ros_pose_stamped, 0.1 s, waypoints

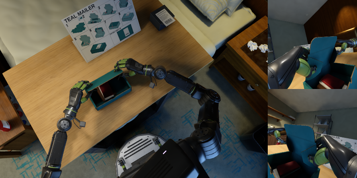R 545 -88 150, 32 76 -57, 64 27 72, 24, tips 15 30 123, 21 69 125, 4 70 124, -12 67 122, -28 68 110. L 538 84 152, 30 -76 -57, -62 29 -73, 24, tips 16 -31 122, 21 -70 125, 4 -70 124, -13 -70 122, -27 -72 109. Base. Camera 155 45 1125, 26 -15 -95, -49 -87 1
right_pose: {position: {x: 0.5449, y: -0.0882, z: 0.1503}, orientation: {x: -0.384, y: -0.798, z: -0.464, w: 0.026}}
right_gripper: {position: 0.0241}
right_thumb: {thumb_x: 0.0150, thumb_y: 0.0303, thumb_z: 0.1228}
right_index: {index_x: 0.0208, index_y: 0.0691, index_z: 0.1250}
right_middle: {middle_x: 0.0041, middle_y: 0.0696, middle_z: 0.1242}
right_ring: {ring_x: -0.0122, ring_y: 0.0665, ring_z: 0.1218}
right_little: {little_x: -0.0280, little_y: 0.0684, little_z: 0.1096}
left_pose: {position: {x: 0.5381, y: 0.0837, z: 0.1525}, orientation: {x: 0.373, y: -0.803, z: 0.463, w: 0.026}}
left_gripper: {position: 0.0237}
left_thumb: {thumb_x: 0.0158, thumb_y: -0.0312, thumb_z: 0.1221}
left_index: {index_x: 0.0213, index_y: -0.0697, index_z: 0.1248}
left_middle: {middle_x: 0.0040, middle_y: -0.0700, middle_z: 0.1240}
left_ring: {ring_x: -0.0128, ring_y: -0.0696, ring_z: 0.1217}
left_little: {little_x: -0.0272, little_y: -0.0716, little_z: 0.1094}
base: {forward: 0.0000, left: 0.0000, turn_left: 0.000}

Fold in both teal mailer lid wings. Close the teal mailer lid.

right_pose: {position: {x: 0.5350, y: -0.0874, z: 0.1354}, orientation: {x: -0.361, y: -0.798, z: -0.482, w: -0.011}}
right_gripper: {position: 0.0236}
right_thumb: {thumb_x: 0.0153, thumb_y: 0.0299, thumb_z: 0.1225}
right_index: {index_x: 0.0207, index_y: 0.0676, index_z: 0.1248}
right_middle: {middle_x: 0.0041, middle_y: 0.0695, middle_z: 0.1242}
right_ring: {ring_x: -0.0122, ring_y: 0.0678, ring_z: 0.1218}
right_little: {little_x: -0.0280, little_y: 0.0703, little_z: 0.1096}
left_pose: {position: {x: 0.5292, y: 0.0835, z: 0.1382}, orientation: {x: 0.352, y: -0.804, z: 0.479, w: -0.011}}
left_gripper: {position: 0.0206}
left_thumb: {thumb_x: 0.0161, thumb_y: -0.0331, thumb_z: 0.1212}
left_index: {index_x: 0.0217, index_y: -0.0681, index_z: 0.1244}
left_middle: {middle_x: 0.0040, middle_y: -0.0682, middle_z: 0.1234}
left_ring: {ring_x: -0.0127, ring_y: -0.0704, ring_z: 0.1217}
left_little: {little_x: -0.0273, little_y: -0.0724, little_z: 0.1094}
base: {forward: 0.0003, left: 0.0001, turn_left: 0.000}
